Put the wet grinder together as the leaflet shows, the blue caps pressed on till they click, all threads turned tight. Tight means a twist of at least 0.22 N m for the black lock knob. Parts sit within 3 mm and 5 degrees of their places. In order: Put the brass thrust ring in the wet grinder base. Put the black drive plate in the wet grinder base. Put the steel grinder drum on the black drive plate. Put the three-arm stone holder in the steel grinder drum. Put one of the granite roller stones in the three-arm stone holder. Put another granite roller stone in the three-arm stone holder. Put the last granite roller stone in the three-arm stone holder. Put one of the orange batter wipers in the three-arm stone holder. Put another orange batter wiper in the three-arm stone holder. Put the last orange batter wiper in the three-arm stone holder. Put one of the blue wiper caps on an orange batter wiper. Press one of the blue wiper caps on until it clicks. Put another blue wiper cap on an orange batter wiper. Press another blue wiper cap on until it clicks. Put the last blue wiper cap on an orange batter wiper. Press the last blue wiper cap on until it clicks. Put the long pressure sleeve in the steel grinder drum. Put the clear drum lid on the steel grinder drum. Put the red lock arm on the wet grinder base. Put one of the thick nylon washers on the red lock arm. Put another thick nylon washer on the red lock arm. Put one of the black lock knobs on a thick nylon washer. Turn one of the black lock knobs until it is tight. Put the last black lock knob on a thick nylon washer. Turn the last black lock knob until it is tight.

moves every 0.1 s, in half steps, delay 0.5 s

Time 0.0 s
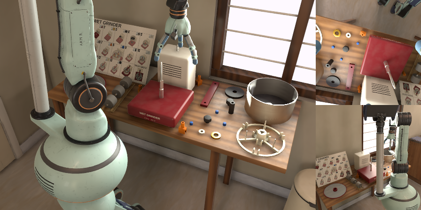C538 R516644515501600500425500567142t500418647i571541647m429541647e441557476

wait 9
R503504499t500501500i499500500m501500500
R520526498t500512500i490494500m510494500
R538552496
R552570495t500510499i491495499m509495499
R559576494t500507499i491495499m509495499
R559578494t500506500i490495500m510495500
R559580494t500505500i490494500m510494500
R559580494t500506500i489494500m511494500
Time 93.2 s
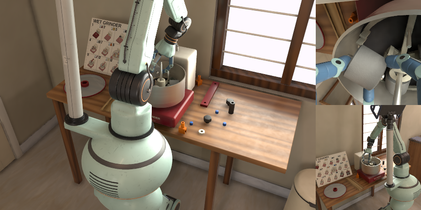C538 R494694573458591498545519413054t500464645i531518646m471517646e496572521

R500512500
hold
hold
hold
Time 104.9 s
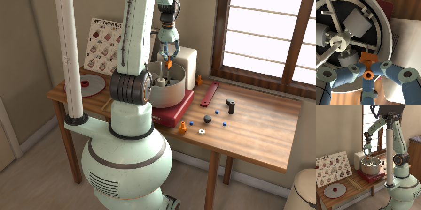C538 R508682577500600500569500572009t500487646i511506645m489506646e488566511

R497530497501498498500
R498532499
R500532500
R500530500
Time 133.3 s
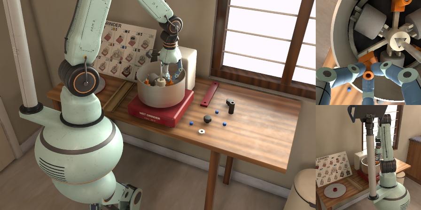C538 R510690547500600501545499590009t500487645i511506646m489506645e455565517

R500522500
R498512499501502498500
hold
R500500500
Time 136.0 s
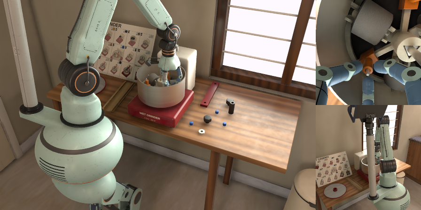C538 R509697547503600496545503589021t500481646i516509647m484509646e460569522

R596522472500498500500
R589538473500498500500
R586550475503498499500
R581558477503498499500
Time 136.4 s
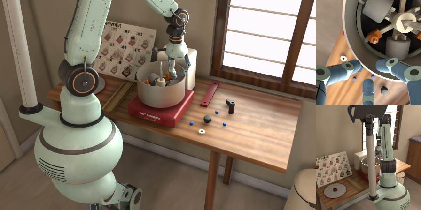C538 R519683544502600496544503590027t500478647i519511647m481511646e455565516

R576562477
R576566479502498501500
R574568478503496499500
R574570478
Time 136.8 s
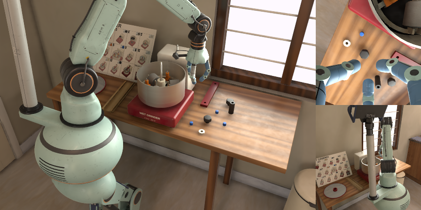C538 R540689538501600497543503590028t500478647i519511647m481511646e470573518

R571570479501498498500
R556574484
R541576489
R522566494503500499500
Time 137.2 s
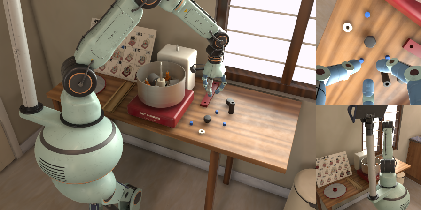C538 R557702533500600498541502591028t500478647i519511647m481511646e487585518

R507548499
R503526499
R500508500
hold
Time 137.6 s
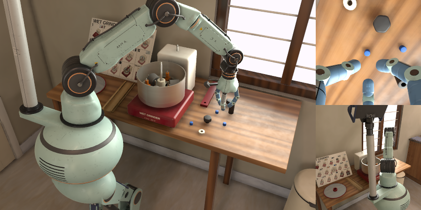C538 R571718528500600499540502592028t500478647i519511647m481511646e501601517

hold
R500526500498498499500
R499552502
R499554502
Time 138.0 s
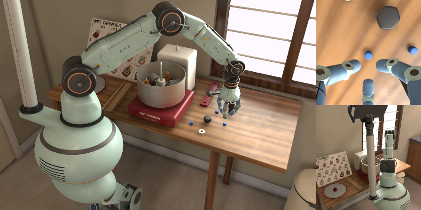C538 R573727528500600500540500592028t500478647i519511647m481511646e506609516

R500542500500500500500
R498534499
R498530499
R500516500
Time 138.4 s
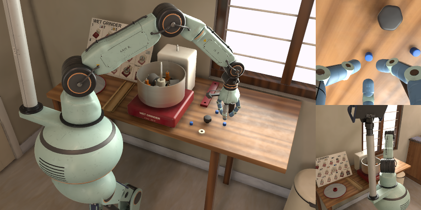C538 R572731528500600499539501592028t500478647i519511647m481511646e506610517

hold
R500500500
Rt500511500i491495500m510495500
Rt500503499i496498499m503498499
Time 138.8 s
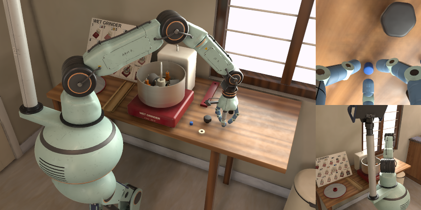C538 R572740528500600499539501592028t500478647i519511647m481511646e509617518

Rt500506497i491495496m508495496
Rt500506497i491495496m509495496
Rt500507498m508496497
hold
hold
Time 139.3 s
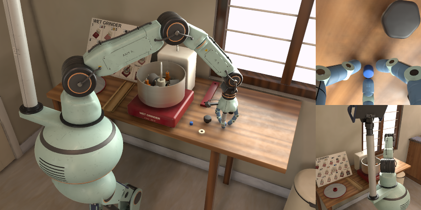C538 R572741528500600499539501592024t500481647i518510647m482510647e510618518

Rm507496497
Ri493496496
hold
hold
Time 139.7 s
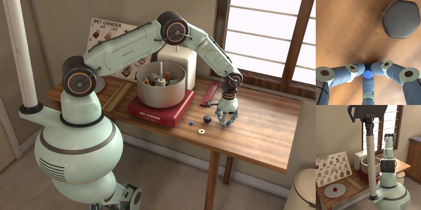C538 R572741528500600499539501592012t500486645i512507645m488507645e510618518

R500482500
R499460502
R499430502
R497408501
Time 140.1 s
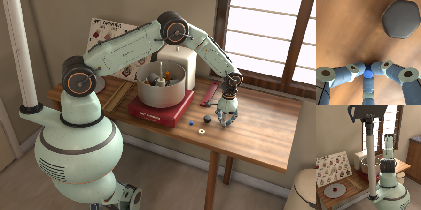C538 R572741528500600499539501592012t500486646i511507646m488507646e510618518

R481402505
R463406511
R448410516
R439416518499498502500i494497497m507495496
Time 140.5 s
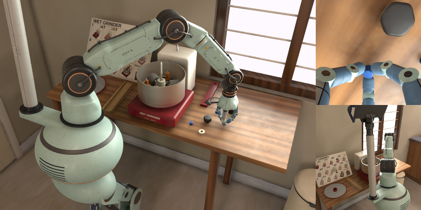C538 R572737528500600499539501592011t500486646i511506645m488507646e508615518

R431420522
R426426522499498502500
R424428523
R424432521499498502500
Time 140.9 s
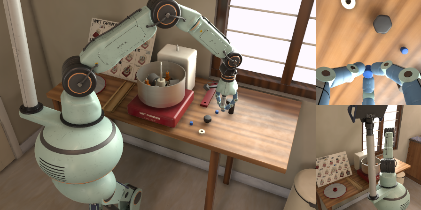C538 R568717529501600499539501592011t500486646i511506645m488507646e500600517

R419434523
R415442524499498502500
R409456528
R404470528499498502500
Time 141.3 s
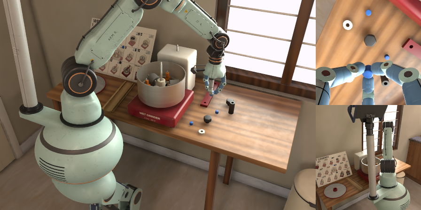C538 R553699534501600499538501593011t500486646i511506645m488507646e485583518

R402486529
R406504529502498501500
R432530520
R463552511499498502500
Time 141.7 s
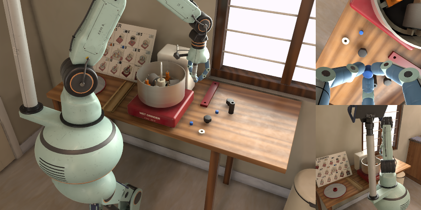C538 R536684539501600498537501593011t500486646i511506645m488507646e468571517

R487556505
R497546501
R500524500
R500508500
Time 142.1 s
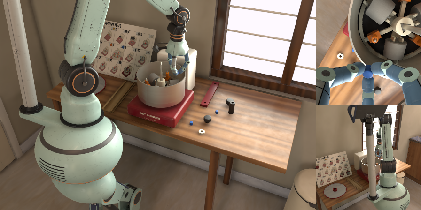C538 R515681545501600499535501594011t500486646i511506645m488507646e453564515

hold
Ri494498498
hold
hold
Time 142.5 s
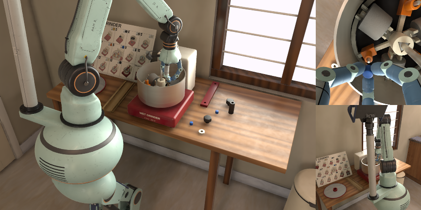C538 R510691547500600498534502594011t500486646i511506645m488507646e456566518

R500508500502502501500
R501514498
R501516498502500501500
R500516500
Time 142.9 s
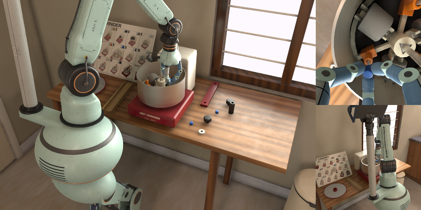C538 R510692547500600498534502594011t500486646i511507645m488507646e456566518

R500518500
R500516500
R500510500
hold
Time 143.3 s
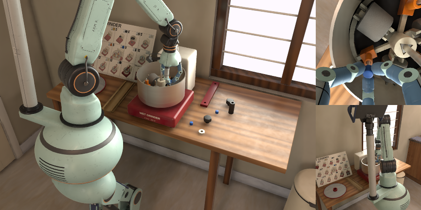C538 R510694547500600499535501594012t500486646i511507646m488507646e457567519

hold
Rt500504498i495497497m506497497
Rt500501499i498499499m502499499
Rt500499500i501501500m499501500
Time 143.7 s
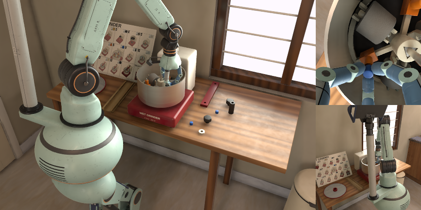C538 R510698547500600499535501594012t500486646i511507646m488507646e460568520

Rt500497500i503502500m497501500
Rt500496500i504502500m496502500
hold
Ri503502500
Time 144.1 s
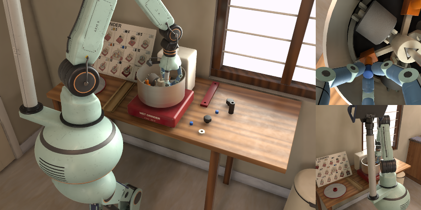C538 R510698547500600500535500594012t500486646i511507646m488507645e460568520

Rt500498501i503501501m498501501
R500498500
R499488502t500498501m499501501
R499480502
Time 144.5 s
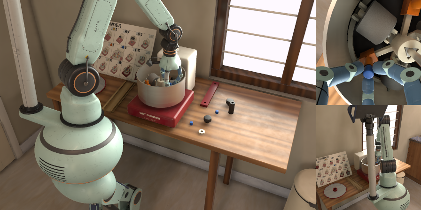C538 R510698547500600500535500594017t500483646i514509646m485508646e460568520

R499478502
R500482500
R500490500
hold
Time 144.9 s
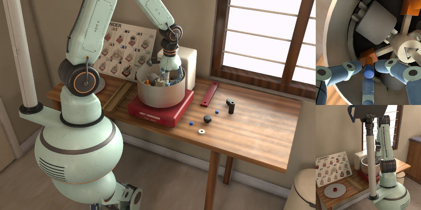C538 R510698547500600500535500594024t500480646i518510647m483510646e460568520

hold
Rt500505500i495497500m505498500
hold
Rt500505500i495497500m505497500
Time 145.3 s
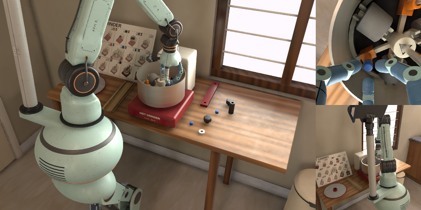C538 R510693547500600500535500594025t500479647i518510647m482510647e457567519

Rt500505500i495497500m505497500
Rt500505500i495497500m505497500
Rt500505500i495497500m505497500
Rt500505500i494497500m505497500
Rt500505500i494497500m505497500
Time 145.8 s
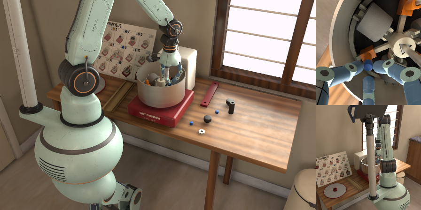C538 R509693547500600500535500594017t500483647i514508647m486508647e457567519

Rt500505500i496498499m505497499
Rt500505498i493496496m507496496
R500504500t500505498i492496496m507496496
R500512500t500505497m507496496
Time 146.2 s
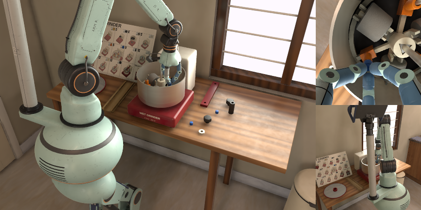C538 R509693547500600500535500594004t500489647i509505647m491505647e457567519

R500518500
R500520500i493496496
R500526500
R498530499
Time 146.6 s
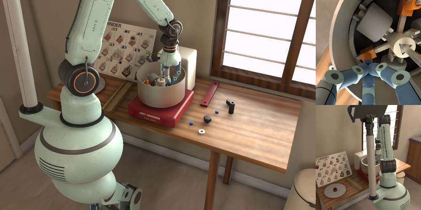C538 R509693547500600500535500594000t500492647i506504648m494504648e457567519

R498532499t500508496i489495494m509496496
hold
Rt500508497
hold
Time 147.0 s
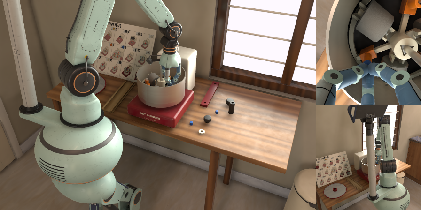C538 R510696547501600500535500594000t500492647i507503648m494503646e458567519

hold
R498520499
R498506499
R498494499
R500478500t500508496i488493493m511494495
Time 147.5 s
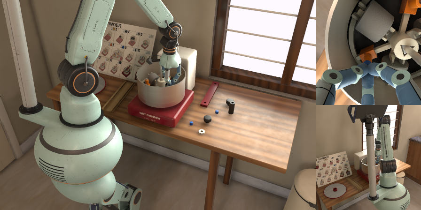C538 R510696547501600500535500594000t500492647i507503647m494502646e459568520

R504450500t500507496i489494494m509495495
R514432502i490494494
R546442504500494500500t500502498i495497496m504498497
R578468506500490500500t500492499i505503498m494503498
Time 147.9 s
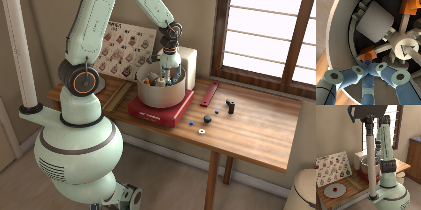C538 R510695547500600500535500594000t500492647i507503648m494503647e458567519

R597496507500488500500t500486500i512507499m488507500
R598518508500488500500i512507500m488507500
R592536507500486500500
R586548507501486498500
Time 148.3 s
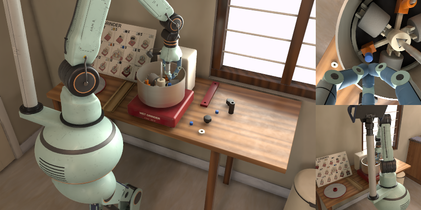C538 R511686547500600500535500594000t500493647i506503648m494503647e453565516

R582556505501488498500
R580562505501488498500m499501500
R576566505501488498500
R574568504501488498500
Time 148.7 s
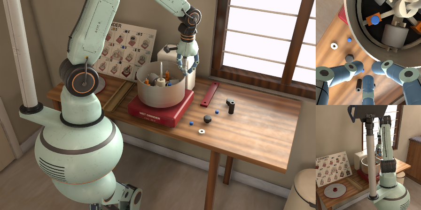C538 R530683548499600500527500596019t500481647i515508646m485508646e465570519

R567574506501488498500
R559580504501490498500
R544584503499492497500
R530584501
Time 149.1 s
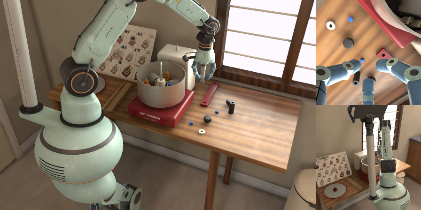C538 R548695549499600500517500598027t500478647i519511647m481510646e481583523

R513566501501498498500
R504548502
R500526500
R500508500
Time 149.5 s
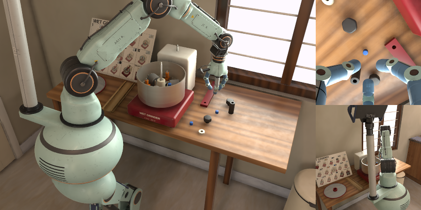C538 R563711550499600500509500600028t500478647i519511647m481511646e495599526

hold
hold
R500522500
R499542502500498500500
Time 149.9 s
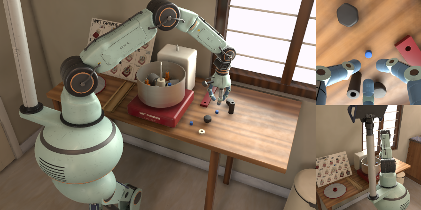C538 R567726550499600499506501600028t500478647i519511647m481511646e502610528

R499546502
R502538501
R500532500
R500526500
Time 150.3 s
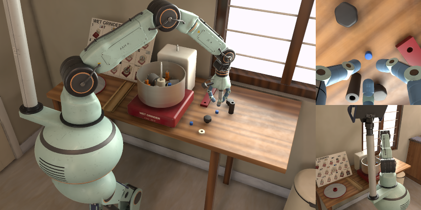C538 R567727550500600500506500600028t500478647i519511647m481511646e502610528

R500524500
R500522500
R500514500
hold
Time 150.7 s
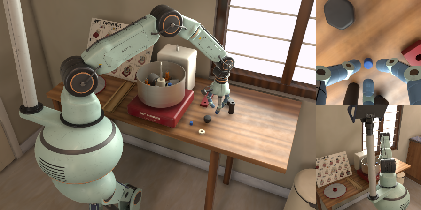C538 R567736550500600499506501600028t500478647i519511647m481511646e504616529

Rt500506500i494497500m505497500
Ri491495500m510495500
Rt500506500i495498500m509495500
Rt500506500i495497500m505497500
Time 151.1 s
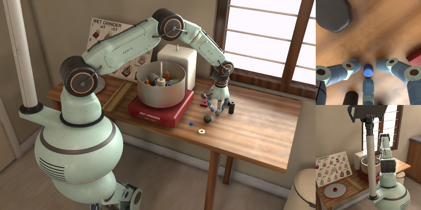C538 R567741550500600499506501600027t500478647i519511647m481511646e506620529

Rt500502499i497499499m502499499
Rt500505497i492496496m505497496
Rt500506496i491495494m508495495
hold
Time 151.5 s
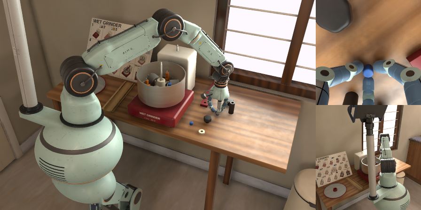C538 R567741550500600500506500600016t500483647i514508647m487508647e506620529

Ri493496496m506496496
Ri494496497
hold
R500498500
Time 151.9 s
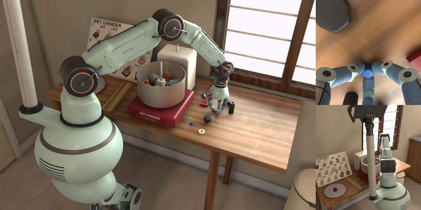C538 R567742550500600500506500600012t500485646i512507646m489507646e506620529

R500482500
R500460500
R498432499
R496408500500502500500
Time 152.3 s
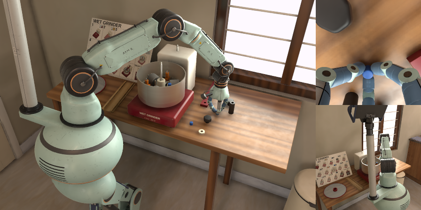C538 R567742550500600500506500600011t500486646i511506646m489507645e506620529

R480398502500506500500
R464402505500508500500
R448406507499512502500
R437412507499514502500
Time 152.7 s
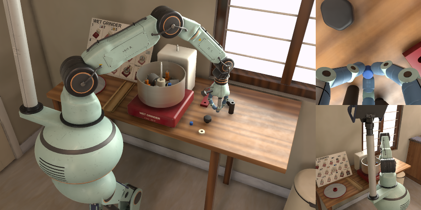C538 R567736550500600500506500600011t500486646i511506646m489507645e505617529

R430420508499514502500
R427422509499516502500
R425422508499518502500
R425422508499518502500
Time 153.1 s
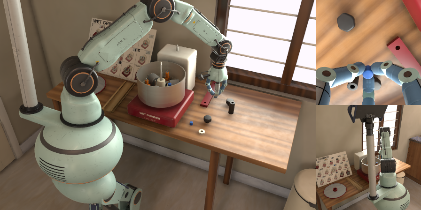C538 R562714551501600500510500599011t500486646i511506646m489507645e497601527

R426424507500516500500
R425426508499516502500
R421428509499518502500
R416432509499518502500
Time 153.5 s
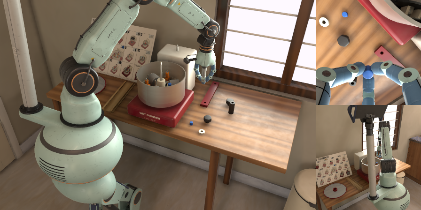C538 R546696553501600500522500598011t500486646i511506646m489507645e482584525

R409442511499518502500
R405454511499518502500
R400468511499518502500
R398484512499518502500
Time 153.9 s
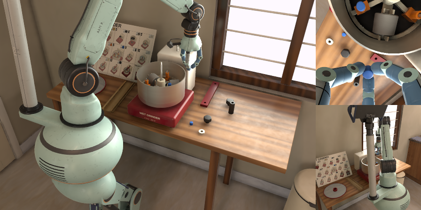C538 R527677555501600500536500593011t500486646i511506646m489507645e461569520

R396504512501516503500
R400526511502514501500
R428558507500512500500
R457584504499508502500m505497498
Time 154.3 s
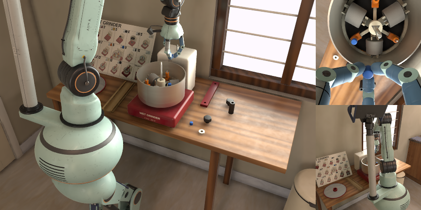C538 R509667557501600500547500588011t500486646i511506646m489507645e448563514

R481588503
R495580502
R500564500
R500546500
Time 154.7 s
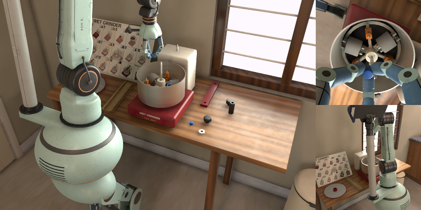C538 R487670560502600500557499582011t500486646i511506646m489507645e436559507

R500524500
R500508500
hold
hold
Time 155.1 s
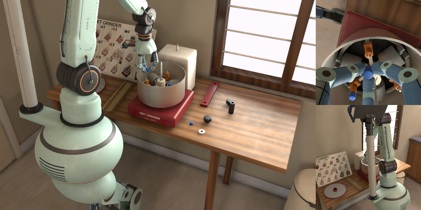C538 R483688560500600499559500580011t500486646i511507646m489507646e442561515

hold
hold
R498506499
R497514501
